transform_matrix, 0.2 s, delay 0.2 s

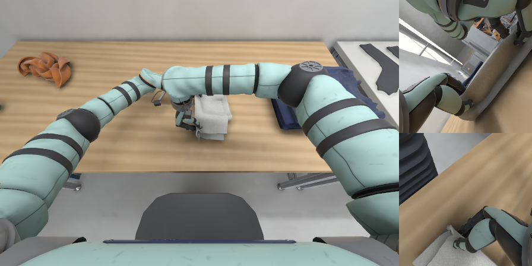R 417 17 839, -10 -66 -74, -2 75 -67, 6, tips 12 19 105, 18 38 104, 4 39 105. L 576 9 839, 3 -67 -74, 10 74 -67, 6, tips 13 -35 102, 17 -53 105, 4 -53 105. Base. Head 0 53. Camera 152 2 1312, 46 0 -89, 0 -100 0
right matrix: -0.995 -0.018 -0.102 0.417 0.054 0.746 -0.663 0.017 0.088 -0.665 -0.741 0.839; gripper: 0.006; thumb: 0.012 0.019 0.105; index: 0.018 0.038 0.104; middle: 0.004 0.039 0.105
left matrix: -0.995 0.097 0.034 0.576 0.049 0.737 -0.674 0.009 -0.090 -0.669 -0.738 0.839; gripper: 0.006; thumb: 0.013 -0.035 0.102; index: 0.017 -0.053 0.105; middle: 0.004 -0.053 0.105
base: 0.000 0.000 0.000
head: 0.000 0.920

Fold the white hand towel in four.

right matrix: -0.994 -0.019 -0.104 0.417 0.055 0.745 -0.665 0.007 0.091 -0.667 -0.739 0.839; gripper: 0.000; thumb: 0.015 0.047 0.097; index: 0.015 0.025 0.098; middle: 0.004 0.031 0.101
left matrix: -0.995 0.094 0.036 0.576 0.046 0.737 -0.674 0.000 -0.090 -0.669 -0.738 0.839; gripper: 0.001; thumb: 0.015 -0.049 0.096; index: 0.017 -0.039 0.100; middle: 0.004 -0.048 0.103
base: 0.000 0.009 0.000
